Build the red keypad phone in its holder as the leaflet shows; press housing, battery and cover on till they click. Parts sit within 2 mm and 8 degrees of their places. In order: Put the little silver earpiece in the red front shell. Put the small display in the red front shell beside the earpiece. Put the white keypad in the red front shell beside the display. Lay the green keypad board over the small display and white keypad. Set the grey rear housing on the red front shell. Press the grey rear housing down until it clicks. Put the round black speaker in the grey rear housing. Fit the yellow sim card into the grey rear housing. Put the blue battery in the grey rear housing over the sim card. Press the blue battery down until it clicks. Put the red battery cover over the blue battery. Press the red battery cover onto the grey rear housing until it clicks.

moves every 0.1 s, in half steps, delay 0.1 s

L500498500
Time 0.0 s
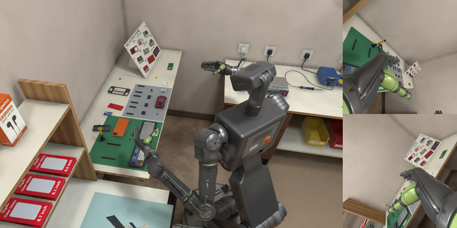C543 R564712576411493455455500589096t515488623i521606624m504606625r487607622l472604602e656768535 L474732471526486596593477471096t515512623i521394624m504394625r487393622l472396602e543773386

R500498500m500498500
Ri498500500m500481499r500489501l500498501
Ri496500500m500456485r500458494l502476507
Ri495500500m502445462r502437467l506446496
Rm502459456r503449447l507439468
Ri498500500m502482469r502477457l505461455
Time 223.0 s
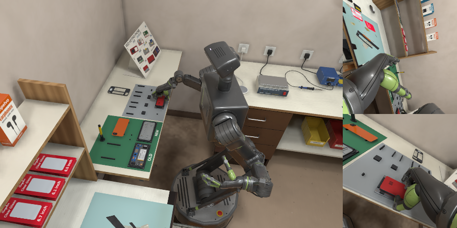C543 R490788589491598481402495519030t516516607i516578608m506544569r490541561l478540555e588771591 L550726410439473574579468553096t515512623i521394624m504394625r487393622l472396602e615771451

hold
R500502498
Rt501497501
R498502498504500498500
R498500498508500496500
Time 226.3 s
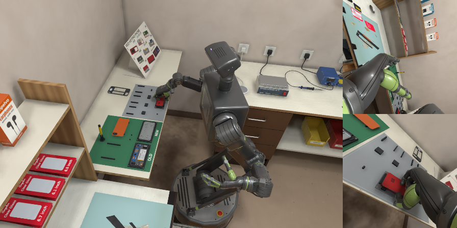C543 R492789589500600500402500520014t517525607i518563605m506544564r490541557l479540552e584771594 L550726410439473574579468553096t515512623i521394624m504394625r487393622l472396602e615771451

R490498502t501501499i499505502m500499511r500499509l500499508
R490494502t501501499i499505503
R492486506t500502499
R496474514t500503498r500500502
R497472520
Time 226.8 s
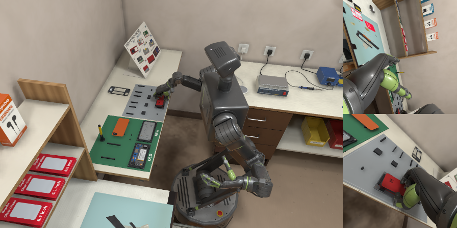C543 R492787590500600500402500519016t518525608i517568608m506543574r490540566l478539560e583770595 L550726410439473574579468553096t515512623i521394624m504394625r487393622l472396602e615771451

R499482520t499503498
R502492516t500501499
R502496510t500500501
R500498504t500499501
hold
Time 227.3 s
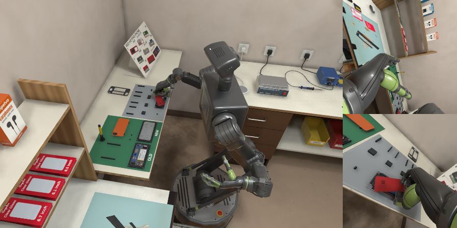C543 R492784594500600500402500520013t517527606i517568608m506544574r490540566l478539560e583769597 L550726410439473574579468553096t515512623i521394624m504394625r487393622l472396602e615771451

R498500500
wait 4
Rt499492500i499509499
Rt498490501i499510500
hold
Rt499496500
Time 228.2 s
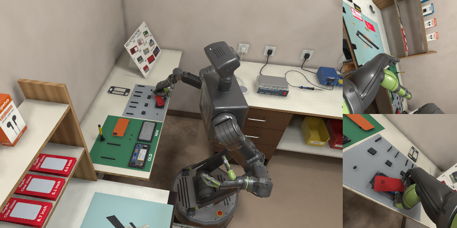C543 R492784594500600500402500520024t516520607i516575608m506544574r490540566l478539560e583769597 L550726410439473574579468553096t515512623i521394624m504394625r487393622l472396602e615771451

hold
Rt501499500
hold
hold
R496500496500492498500
R494502492500480498500
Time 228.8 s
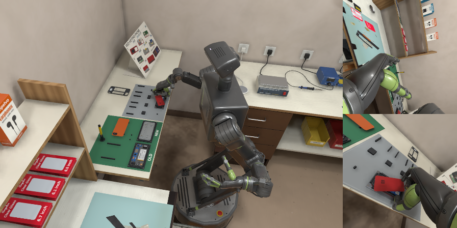C543 R492784594500600500402500519029t516516607i516578608m506544574r490540566l478539560e583769597 L550726410439473574579468553096t515512623i521394624m504394625r487393622l472396602e615771451

R490504488500468498500
R489506482498458498500
R487508482498454496500
R488510484498458496500
R492514488498472498500
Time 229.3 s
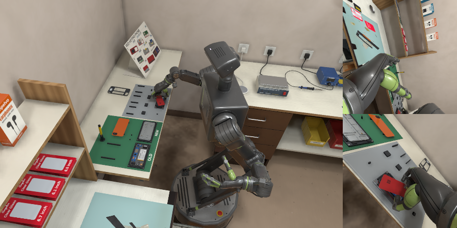C543 R490785590503600500401503484029t516516607i516578608m506544574r490540566l478539560e581764604 L550726410439473574579468553096t515512623i521394624m504394625r487393622l472396602e615771451

R496518494500488500500
R498514496
R498508498
hold
R498502500500500500500
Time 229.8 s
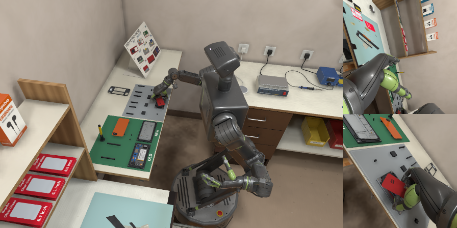C543 R489789589503600500403503475030t517516607i516578608m506544574r490540566l478539560e581763605 L550726410439473574579468553096t515512623i521394624m504394625r487393622l472396602e615771451

hold
Rt499500500
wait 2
Rt500506499i500496499
hold
Ri501495500
R498500498t500501500i500498500
Rt500503499i500496499m500500498r500501498l501500498
Rm500500497r500500497
Rt501504499i501496499m500500497l500500497
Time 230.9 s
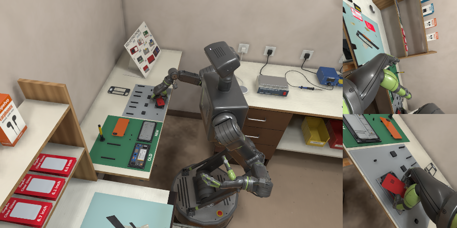C543 R489789589503600500403503475026t516519606i516575607m506544573r490540565l479539559e581763605 L550726410439473574579468553096t515512623i521394624m504394625r487393622l472396602e615771451

Rm500500497r500500497
Rm500500497l500500498
hold
hold
R500496498500504500500
R500492498500510500500t500504499m500500499r499501499l500501499
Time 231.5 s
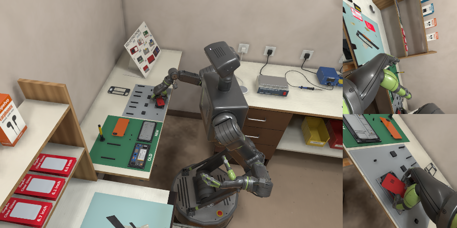C543 R489789589503600500403503475025t517519606i517575607m506544569r490540561l479540556e581763605 L550726410439473574579468553096t515512623i521394624m504394625r487393622l472396602e615771451

R500490498502524502500
R502490498502536502500
R504492498502542502500
R504496498502542502500
R502498498500534502500t500505499i500495499
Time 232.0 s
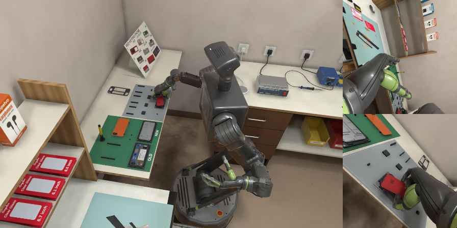C543 R490787589501600500400501500025t516519606i517575607m506544568r490541560l478541555e582767600 L550726410439473574579468553096t515512623i521394624m504394625r487393622l472396602e615771451

R500498498500522502500m500500499r500501499l501500499
R500498500500512500500t500506499i500494498m500501498r500501498l501500498
hold
R498500500502502500500t501508498i501493498m500501498r500501498l500501498
hold
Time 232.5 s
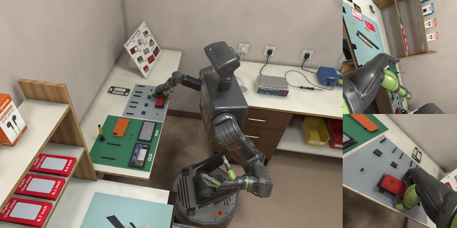C543 R491787589500600500402500519025t516520607i516574607m506544566r490542559l479541553e582770596 L550726410439473574579468553096t515512623i521394624m504394625r487393622l472396602e615771451

Ri501492498m500500497r500501498l500501498
hold
hold
R498502498498500504500
R500504498496502508500
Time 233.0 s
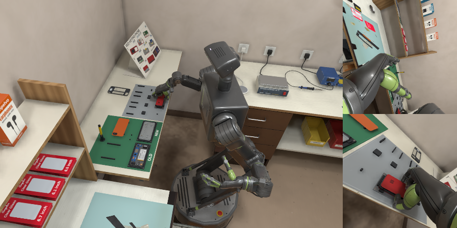C543 R491787589500600501402500520025t517520607i516574608m507545563r490543557l478542551e582770595 L550726410439473574579468553096t515512623i521394624m504394625r487393622l472396602e615771451

R500506498496502506500
R498508498498500504500
R496508500
R498506500
hold
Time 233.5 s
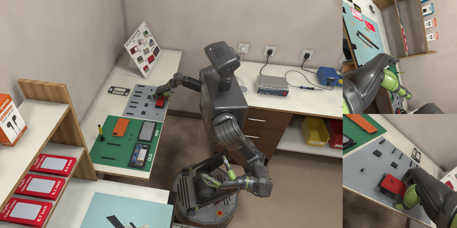C543 R491789589495600498402496520025t517519606i516574608m507545563r490543557l478542551e586771592 L550726410439473574579468553096t515512623i521394624m504394625r487393622l472396602e615771451

hold
R496502500
hold
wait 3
R496500500502498500500
R496498500502496500500
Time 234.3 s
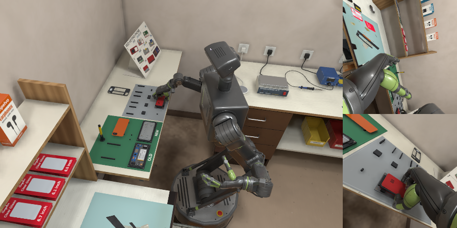C543 R491789589495600498402496520025t517520606i516574608m507545563r490543557l478542551e586771592 L550726410439473574579468553096t515512623i521394624m504394625r487393622l472396602e615771451

R496498500502496500500
hold
hold
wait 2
R498500500500498502500
R498498500
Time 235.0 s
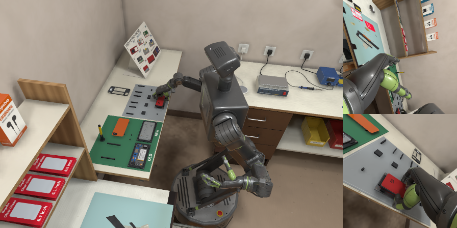C543 R491789589495600498402495518025t517519606i516574608m507545563r490543557l478542551e586771593 L550726410439473574579468553096t515512623i521394624m504394625r487393622l472396602e615771451

R498498500500498502500
R498500500
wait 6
R496500500
hold
hold
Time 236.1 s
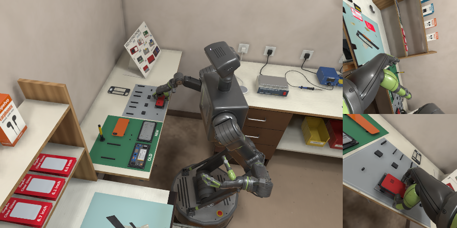C543 R491789589494600498402494517025t517519606i516574608m507545563r490543557l478542551e587770593 L550726410439473574579468553096t515512623i521394624m504394625r487393622l472396602e615771451

hold
hold
R498500500500500502500
hold
R496500500
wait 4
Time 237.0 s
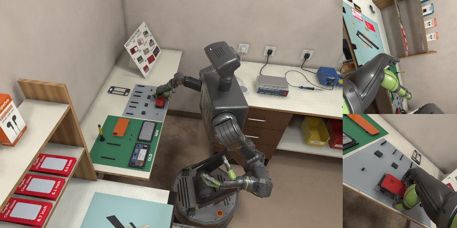C543 R491789589493600498402493517025t517519606i516574608m507545563r490543557l478542551e587770593 L550726410439473574579468553096t515512623i521394624m504394625r487393622l472396602e615771451

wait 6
R498500500
hold
hold
hold
hold
Rt499504499i500497498m500499504r500499502l501499502
Rt499499500i500502499m500500507r500498507l501499503
Rt498496501i500504500m500499510r500499505l501498505
Rt498495501i499504500r500499503l500499503
Rt500497501i500504501r500500502
Rt500498500i499503500m500500502r500500502l500500502
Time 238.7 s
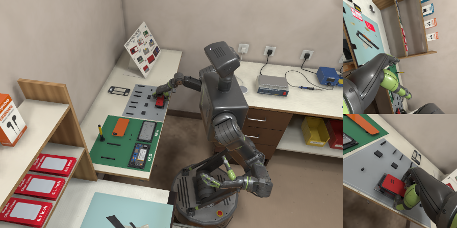C543 R491789589493600498402493517028t515517607i516577607m507543573r490541562l479540556e588770592 L550726410439473574579468553096t515512623i521394624m504394625r487393622l472396602e615771451

Rt501498500i500501500r500500502
Ri500499500r500500502
Rr500500502l500500502
Rt500501500
hold
Rl501499501
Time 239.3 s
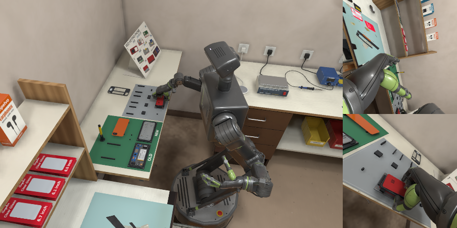C543 R491789589493600498402493517030t516516607i516578608m507543575r490541566l478540559e588770592 L550726410439473574579468553096t515512623i521394624m504394625r487393622l472396602e615771451

R498498498
R498496500500500498500
R498494500500502496500t500499500
R496494498502504492500
R496494498504504490500
R496496498502504492500
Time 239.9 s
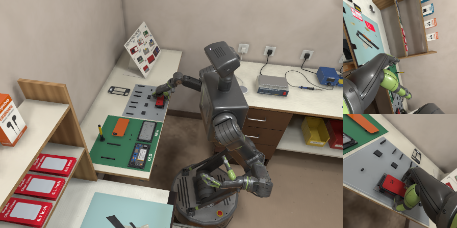C543 R491788589497600499402497518031t516515607i516578608m507543575r490541566l479539560e585770594 L550726410439473574579468553096t515512623i521394624m504394625r487393622l472396602e615771451

R498498498502502494500
hold
hold
hold
R496500502492496502500t500501500i500499500
R494504506486490502500
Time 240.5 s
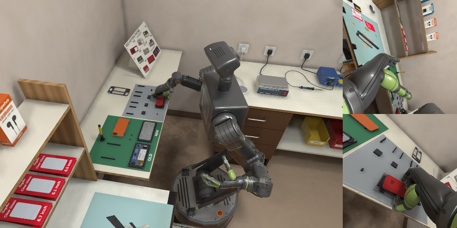C543 R491787589500600500402500520031t516515607i516578608m507543575r490541566l479539560e582770596 L550726410439473574579468553096t515512623i521394624m504394625r487393622l472396602e615771451

R494506506486490502500
R494506504488492502500
R496506502492494502500
R498506500
hold
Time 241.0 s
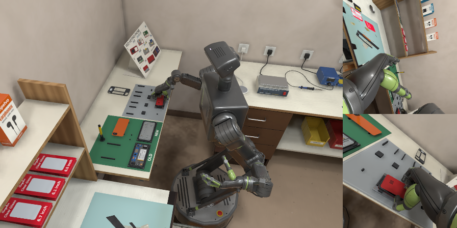C543 R490789590499599489401500512029t516516607i516578608m507543575r490541566l479539560e584769596 L550726410439473574579468553096t515512623i521394624m504394625r487393622l472396602e615771451

hold
hold
Rt501506500i501495500
hold
Ri501495500
R498504498t500501499i500498499
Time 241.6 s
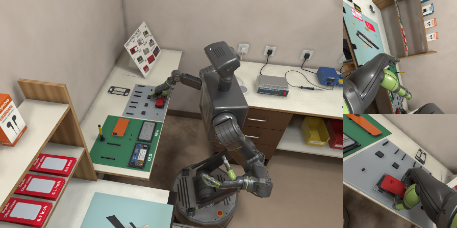C543 R490789590499599489401500512026t517518607i517575608m507543575r490541566l479539560e584769596 L550726410439473574579468553096t515512623i521394624m504394625r487393622l472396602e615771451

Rt499504499i500496499m500500498r500500499l500500498
Rt500504499m500500497r500500497
Rm500500497l500500497
R498504500m500500497r500500497
hold
Rm500500497r500501498l500501498
hold
R498502498500502500500
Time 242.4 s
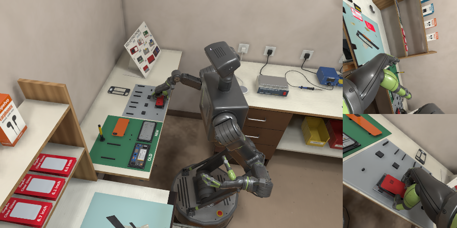C543 R490789590499599489401500512026t517518606i516575608m507543569r490541561l479539556e584769596 L550726410439473574579468553096t515512623i521394624m504394625r487393622l472396602e615771451

R500496498500504500500
R502494496500506500500
R502494496500510500500
R502496496500510498500
R502498496
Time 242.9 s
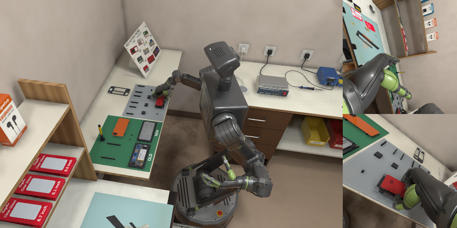C543 R490788589498599489402500517025t516519607i516574608m507543568r490541561l479540555e584770595 L550726410439473574579468553096t515512623i521394624m504394625r487393622l472396602e615771451

R500500498500502500500
R498500498
hold
hold
hold
R498500500498500504500
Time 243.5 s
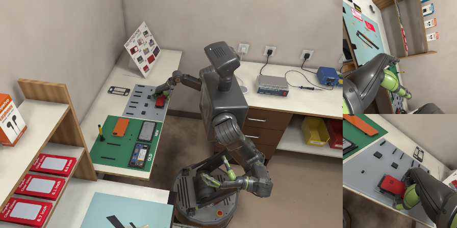C543 R491788589498599489402500519025t516519607i516574608m507543568r490541561l479540555e584770594 L550726410439473574579468553096t515512623i521394624m504394625r487393622l472396602e615771451

R498502500496500510500
R500502500494498510500
R500502500496498508500
R496504500
R496504500
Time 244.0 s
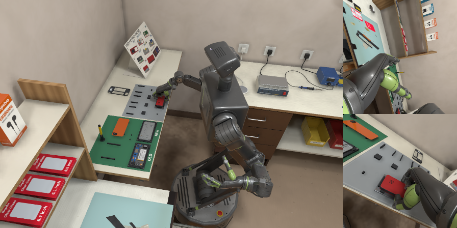C543 R491789589491598485402494518025t517519606i516574608m507543568r490541561l479540555e588771591 L550726410439473574579468553096t515512623i521394624m504394625r487393622l472396602e615771451

R496504500500500500500
hold
hold
hold
hold
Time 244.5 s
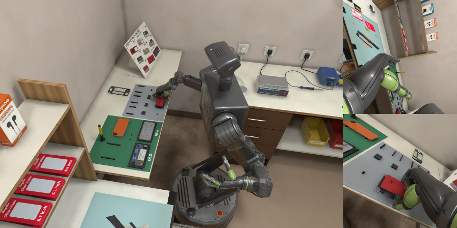C543 R491789589491598485402494518025t517519606i516574608m507543568r490541561l479540555e588771591 L550726410439473574579468553096t515512623i521394624m504394625r487393622l472396602e615771451

hold
hold
R498500500
R498498500
R498496500
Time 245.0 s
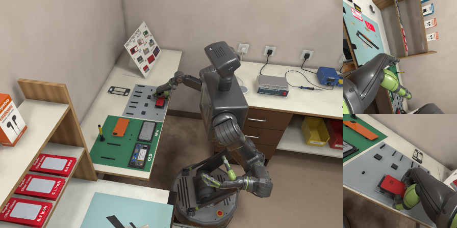C543 R491789589491598485402494518025t517519606i516574608m507543568r490541561l479540555e588771591 L550726410439473574579468553096t515512623i521394624m504394625r487393622l472396602e615771451

R498496500500502500500
R498500498
hold
hold
Ri501496498
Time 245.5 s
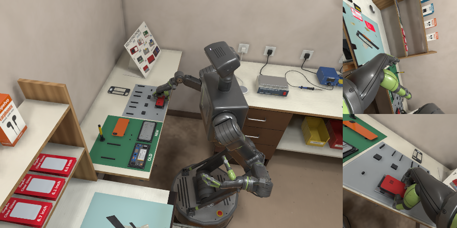C543 R491789589491598485402494519025t517519607i516574608m507543568r490541561l479540555e589771591 L550726410439473574579468553096t515512623i521394624m504394625r487393622l472396602e615771451

R496500500
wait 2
Rt499503500i500497499
Rt500501500i500499500
Rt500499500i500501500
Rt499497501i500503500
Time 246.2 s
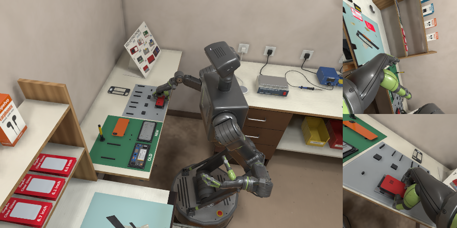C543 R491789589491598485402494519025t517519607i516574608m507543568r490541561l479540555e588771591 L550726410439473574579468553096t515512623i521394624m504394625r487393622l472396602e615771451

Rt500496502i500504500
hold
hold
R500502498t500497501
hold
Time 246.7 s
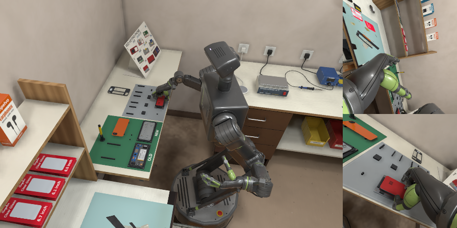C543 R490788589491598485402494519029t516517608i516578608m507543568r490541561l479540555e588771591 L550726410439473574579468553096t515512623i521394624m504394625r487393622l472396602e615771451

hold
Rt500497502
hold
Rt500497502
hold
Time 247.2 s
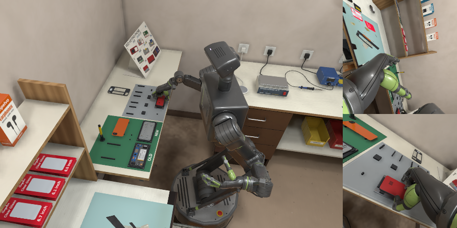C543 R490788589491598485402494519030t516515608i516578608m507543568r490541561l479540555e588771591 L550726410439473574579468553096t515512623i521394624m504394625r487393622l472396602e615771451

Rt500496501
hold
R500502498
R500496498t500500499m500500502r500500501l500500501
R500492500t500502499m500500504r500500502l500500502
R498492500t499503499i499501501m500500504l500500503
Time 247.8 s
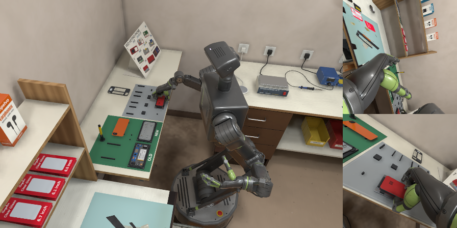C543 R491788589491598485402494519034t516512609i516578608m507543569r490541561l479540555e588771591 L550726410439473574579468553096t515512623i521394624m504394625r487393622l472396602e615771451

R498492498m500500503r500500502l500500502
R498492498m500500502r500500502l500500502
R498490500
R498488500m500500501r500499502
R500482504504500498500
